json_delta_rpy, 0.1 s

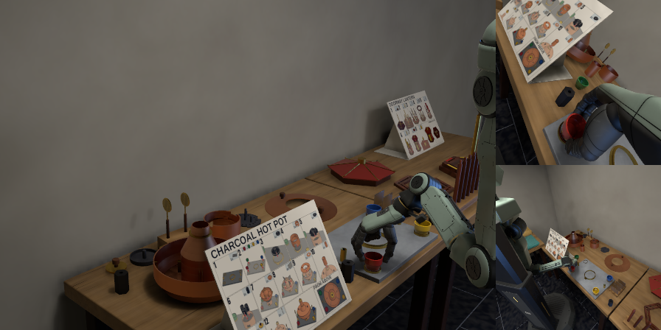R 286 -258 61, 0 0 -100, 99 -11 0, 48, tips 19 21 148, 31 89 150, 8 88 150, -14 51 68. Base. Camera 535 1250 872, 9 -94 -34, -99 -10 2

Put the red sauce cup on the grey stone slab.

{"arm": {"position": {"x": -0.1, "y": 0.7, "z": -1.8}, "grip": 0.29}}
